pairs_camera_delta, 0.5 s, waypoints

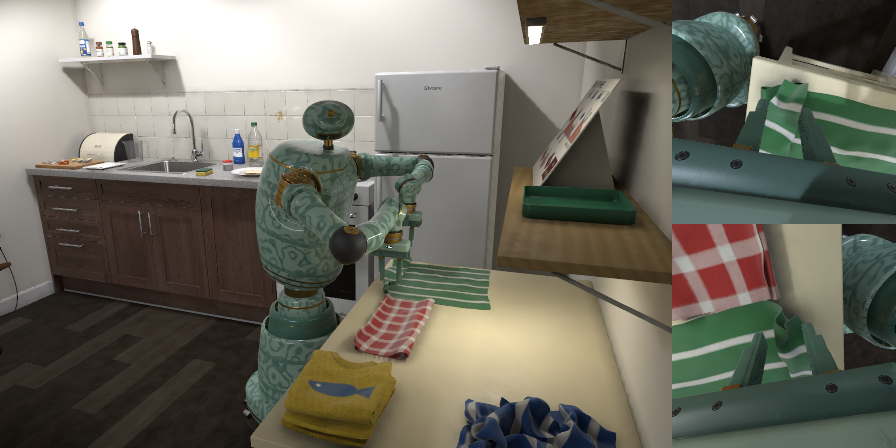R 169 165 1510, 1 96 27, -94 -9 34, 41. L 247 69 1768, -3 96 29, 93 13 -33, 35. Base. Camera 1392, -2 -96 -27

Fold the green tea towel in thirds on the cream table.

R: position x=+1 y=-24 z=-8 rotation rx=-0.1 ry=+0.1 rz=-0.2 | L: position x=+3 y=-17 z=-6 rotation rx=-0.1 ry=+0.1 rz=+0.2 grip=+1 | base forward=+0 left=+0 turn_left=+0.0
